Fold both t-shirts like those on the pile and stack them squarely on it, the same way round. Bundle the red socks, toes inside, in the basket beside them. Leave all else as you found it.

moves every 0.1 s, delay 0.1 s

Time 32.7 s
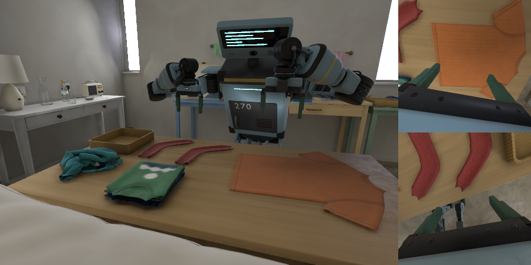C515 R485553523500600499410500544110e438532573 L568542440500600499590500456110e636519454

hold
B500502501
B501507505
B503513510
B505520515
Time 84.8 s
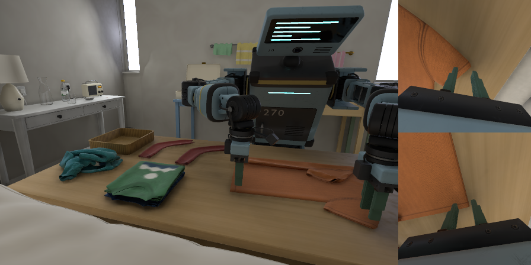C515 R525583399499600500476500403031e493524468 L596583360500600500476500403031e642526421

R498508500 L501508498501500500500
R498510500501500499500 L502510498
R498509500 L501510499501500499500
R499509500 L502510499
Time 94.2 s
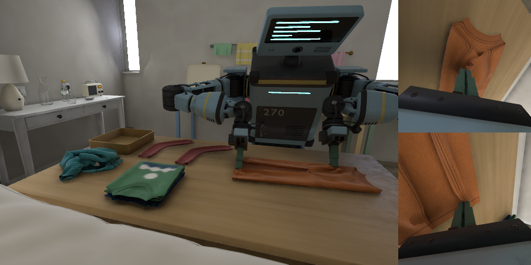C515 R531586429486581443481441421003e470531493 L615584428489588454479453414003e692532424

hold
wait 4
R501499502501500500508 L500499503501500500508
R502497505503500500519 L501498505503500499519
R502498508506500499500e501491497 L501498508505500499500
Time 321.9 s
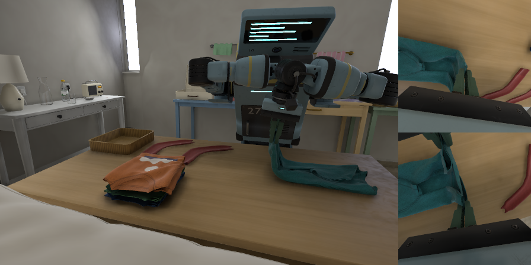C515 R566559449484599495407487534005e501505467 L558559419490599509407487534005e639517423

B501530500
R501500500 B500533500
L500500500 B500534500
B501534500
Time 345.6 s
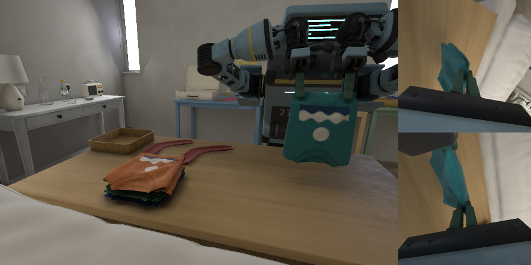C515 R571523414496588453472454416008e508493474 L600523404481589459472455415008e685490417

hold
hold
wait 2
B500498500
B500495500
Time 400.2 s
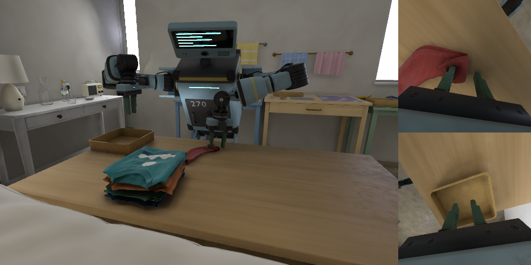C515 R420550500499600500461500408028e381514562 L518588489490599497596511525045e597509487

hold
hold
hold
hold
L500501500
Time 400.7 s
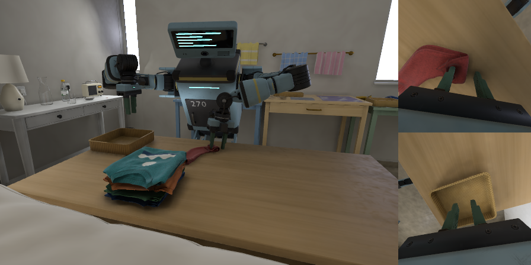C515 R420550500499600500461500408028e381514562 L518589489485599496596515525045e599511487

hold
L500502500
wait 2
L499501500500500500495
L498501500
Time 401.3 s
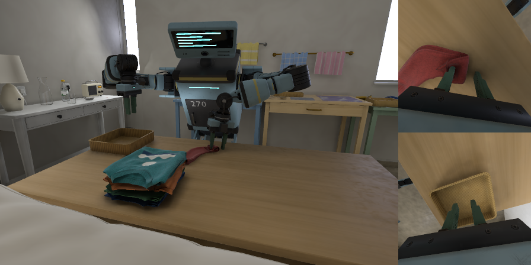C515 R420550500499600500461500408028e381514562 L518589489485599496596515525045e599511487

L498501499500500500491
L498501499
L498501500500500500495
L498501500
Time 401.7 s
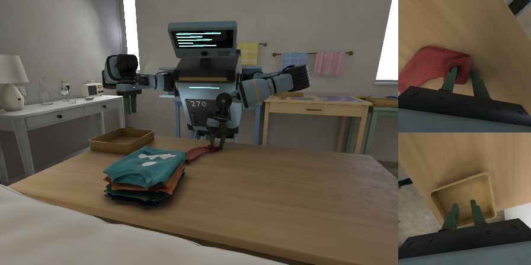C515 R420550501499600500461500408028e381514562 L517589489485599495596516525030e598511487

L498502500500500500495
L497502500
L498501500501501499492
L498501500
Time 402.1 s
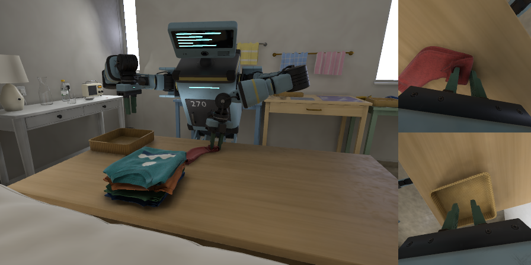C515 R420550501499600500461500408028e381514562 L516589489485599496596516524018e597511487

L498502500500500500496
L498502499
L498502500500500499495
L498501500
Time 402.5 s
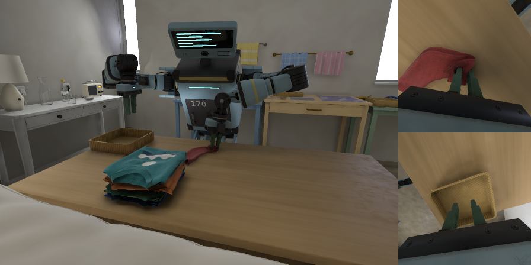C515 R421550501499600500461500408028e381514562 L515589488484599495596516524010e597511487

L498502499500500500497
L498502499
L498501500
L497501500
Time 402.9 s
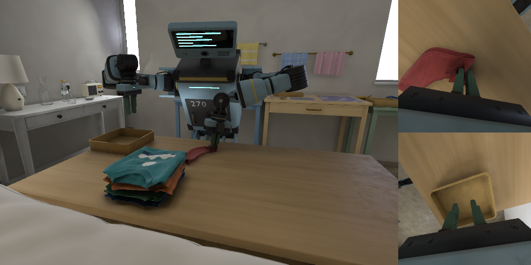C515 R421550501499600500461500408028e381514562 L514589488484599495596516524006e596511486

hold
L499502500
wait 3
L500501500
hold
hold
L499498500501500497500
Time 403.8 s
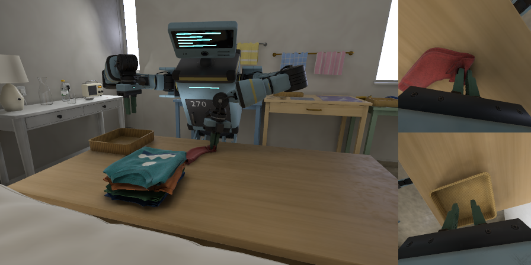C515 R420550501499600500461500408028e381514562 L514588488485599495596516524006e595511486

L499496500502499494500
L498492500503498491500
L497489499503498489500
L496488499504498488500
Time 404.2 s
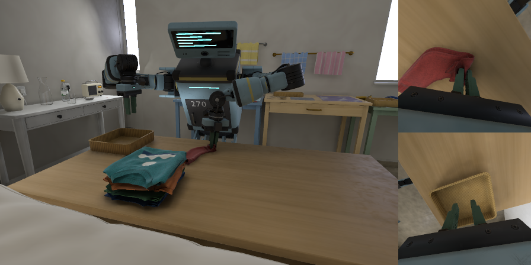C515 R420550500499600500461500408028e381515562 L513587488493600498596508526006e590509485

L495489499504497488500
L494490499504495489500
L493491499504494490500
L492491498504492491490
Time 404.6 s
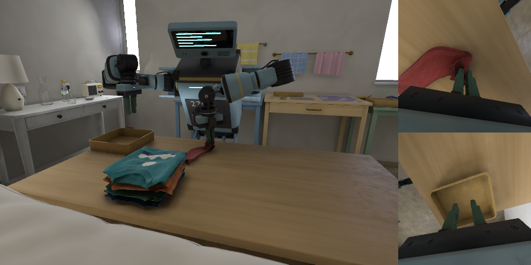C515 R420550500499600500461500408028e381514562 L511582488510599504595489531006e579506484

L491492497504492491500
L490493497504492491500
L490494496504491491500
L490495496504491491500
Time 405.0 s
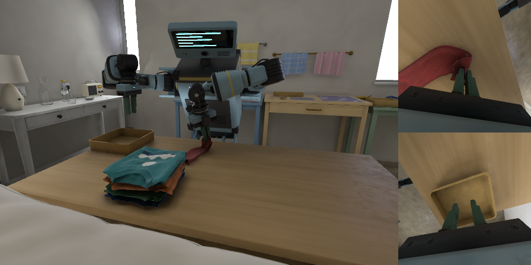C515 R420550500499600500461500408028e381514562 L507578486523597512588474541005e569505484

L491497496504492491500
L491499495505491492500
L491500495505490494500
L492501495505490494500e482505503
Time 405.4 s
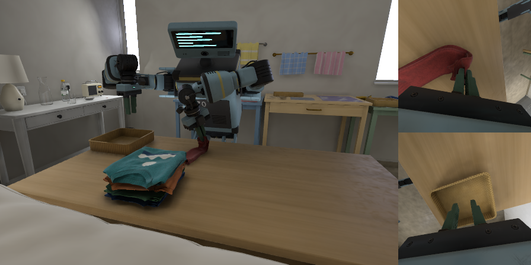C515 R420550500499600500461500408028e381514562 L503577484533591524576459551005e556508485

L493501494504490494500
L492502494504490494500
L492503494505490494500
L493504494505489495500
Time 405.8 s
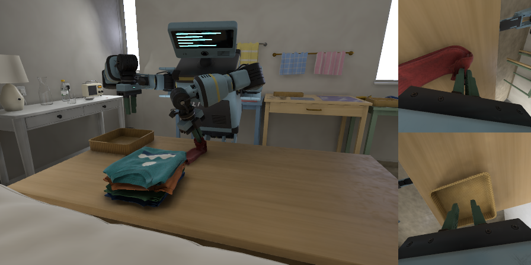C515 R420550500499600500461500408028e381514562 L499577482537586535563449558005e548512487

L493505493504489496500
L494507494503491496500
L495509495502492498500
L497508496501494499500
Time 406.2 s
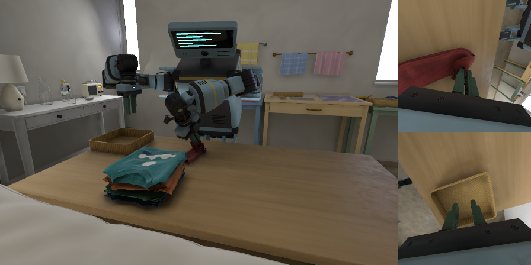C515 R420550500499600500461500408028e381514562 L496580479536581546550442564005e543518488

L498506497501496499500
hold
L499501500500499500500
L500500500
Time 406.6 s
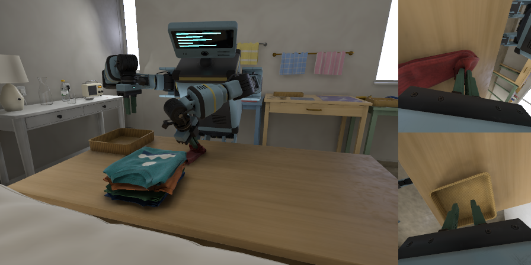C515 R420550500499600500461500408028e381514562 L496582478534580549547441566005e541520489

hold
hold
L499501498499499500500
L498502496
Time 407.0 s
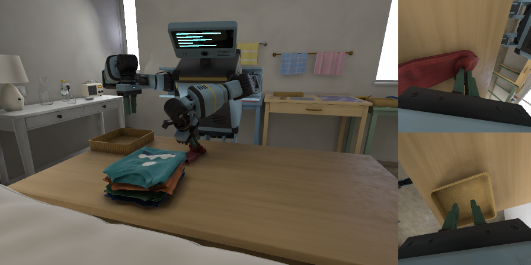C515 R420550500499600500461500408028e381514562 L496582478534581549546441566005e542520489

L497502496499499501500
L497502496498498501500
L497502496498498501500
L498502496498499501500
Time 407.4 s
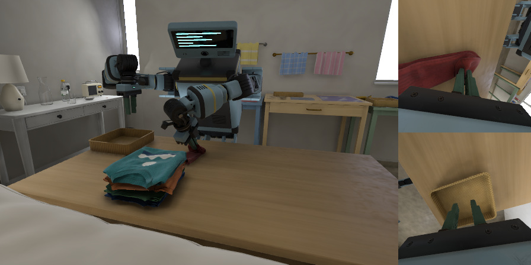C515 R420550500499600500461500408028e381514562 L495583476532582548546443568005e541520489

L498501498
L499500499500499500500
L500500500
hold
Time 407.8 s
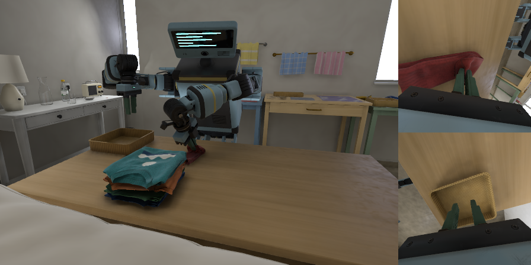C515 R420550500499600500461500408028e381514562 L494583475531583547545444569005e540520489

L500500500499500500510
L499501499496500503503
L499502498492500506503
L499502497490500506500
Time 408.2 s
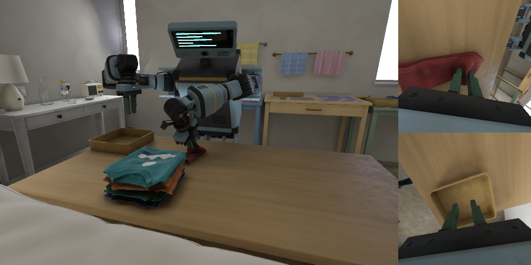C515 R420550500499600500461500408028e381514562 L494583475529585545546447571012e542519488

L498501497489500507506e518484495
L497502497489500507500
L498501496490500507507
L498501496490500507500
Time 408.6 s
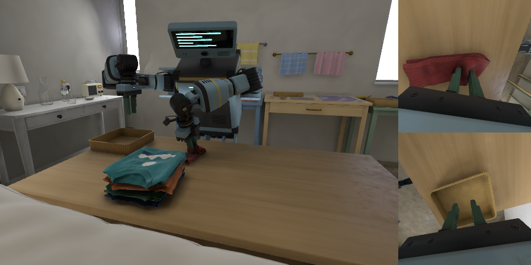C515 R420550500499600500461500408028e381515562 L493584474520593530551464578018e550513486

L497501496489500507506
L497501496489500506500
L498500496490500506506
L498500496490500507500
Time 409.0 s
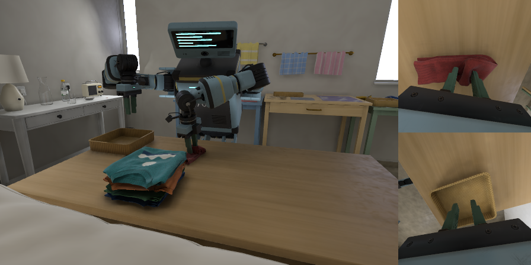C515 R420550500499600500461500408028e381515562 L492585472510598515554482582031e556509485

L498500496490500507507e511489500
L498501497490500507500
L498500497490500506500
L499500498494500504500
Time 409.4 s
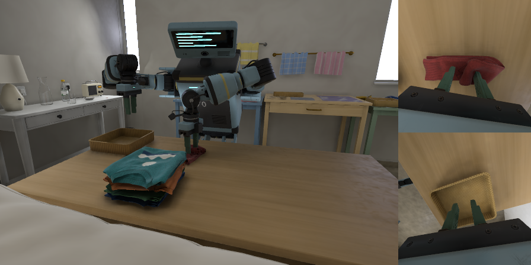C515 R420550500499600500461500408028e381515562 L491585470499600498555503583044e563504485

hold
hold
hold
L500499500
L500497499500499500500
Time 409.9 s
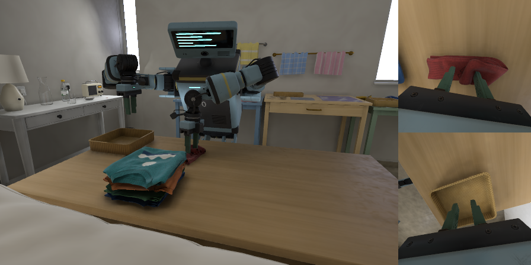C515 R420550500499600500461500408028e381515562 L490585470496600494555507583044e564504485

L500494499
L500493500
L500492501499501500500
L500492501499502500500
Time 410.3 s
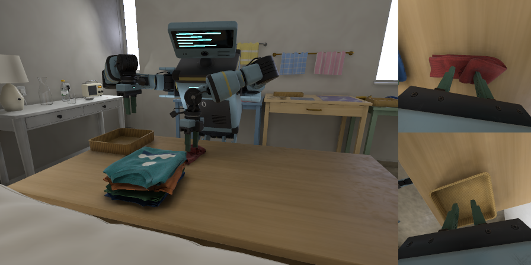C515 R420550500499600500461500408028e381515562 L490582470496600494554507584044e564502485

L501493501499502501500
L501494501
L501496501500501500500
L500497501500501500500
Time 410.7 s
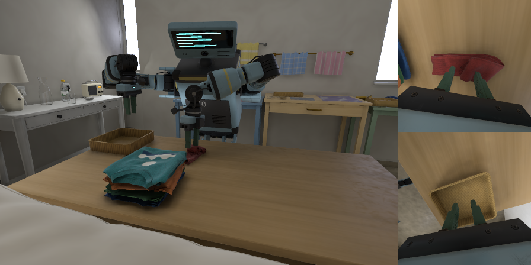C515 R420550500499600500461500408028e381515562 L491579470495600493556509582044e565501485

L500499501
hold
hold
hold
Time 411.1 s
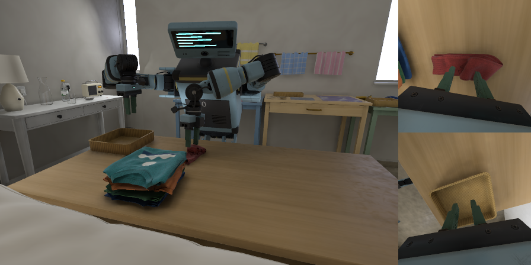C515 R420550500499600500461500408028e381515562 L491579470495600493557509582044e566501485

L502499503500501500500
L503498506499502500500
L505498510498504501500
L507499514499505501503e509491502
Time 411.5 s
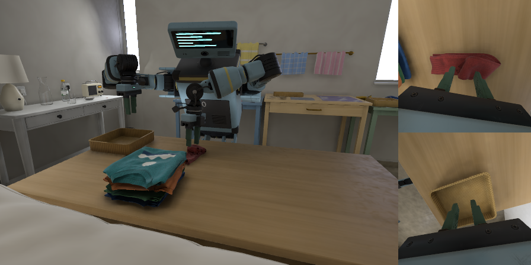C515 R420550500499600500461500408028e381515562 L492578472495600492559510580044e567500485

L508499515499505501500e509492502
L507499514499504501500
L508502515498504501500
L508503516498504501500
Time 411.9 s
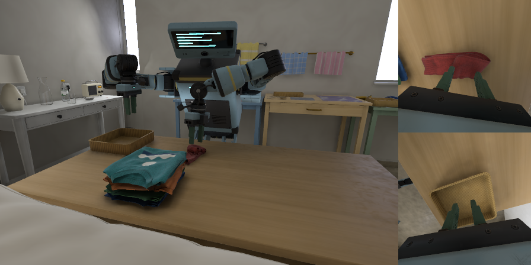C515 R420550500499600500461500408028e381515562 L495578479492599491564512576047e571498486

L507506514499503501500
L505509511499503502500
L503512507
L501513503500501500500
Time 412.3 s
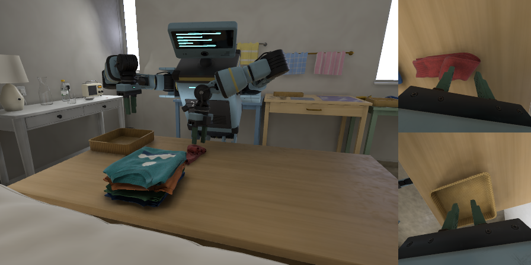C515 R420550500499600500461500408028e381515562 L498581485489599489568516572047e574497486

L500514501
L500513500
L500510500e497503499
L500507500e497500500
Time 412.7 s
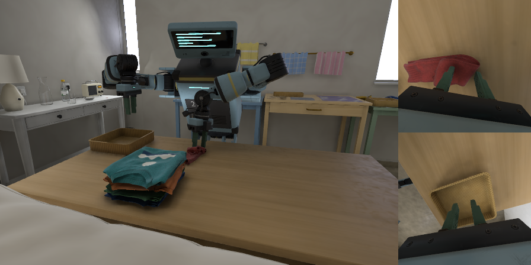C515 R420550500499600500461500408028e381515562 L498587485490599489568515572047e573501485

L500504500
hold
hold
hold
hold
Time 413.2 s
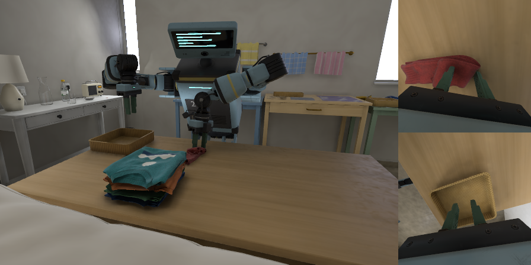C515 R420550500499600500461500408028e381515562 L498588485489599489568515572047e573501485

L500501500
hold
L500501500
L500502500
hold
L500501500500500500492
L499501499
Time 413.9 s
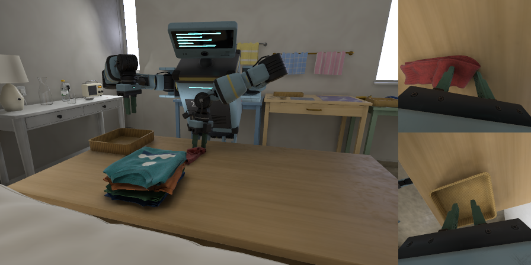C515 R420550500499600500461500408028e381515562 L498589485489599489568516572042e572501485

L499501498500500500493
L498501498
L498501499500500500496
L498501499
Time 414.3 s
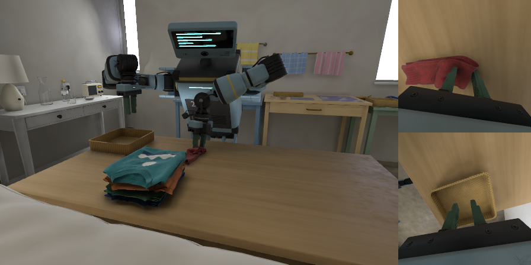C515 R420550500499600500461500408028e381515562 L497589484489599488568516572031e572501485

L499502498500500500495
L499501498
L499501499500500500495
L498502498
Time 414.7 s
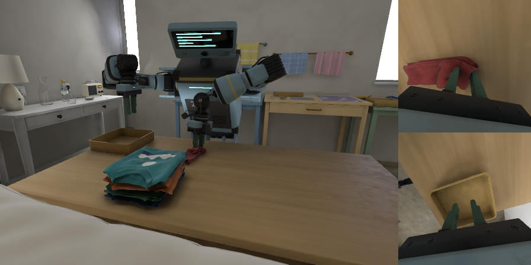C515 R420550501499600500461500408028e381515562 L497589484489599488568516572022e572502485

L498502498501500500495
L499501498
L499502498500500499494
hold
